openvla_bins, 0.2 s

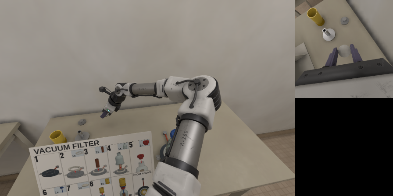R -246 86 734, -60 56 57, 15 -62 77, 39. Base. Camera 667, 0 -78 -62

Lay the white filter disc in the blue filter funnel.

162 128 111 128 128 128 86 128 128 128
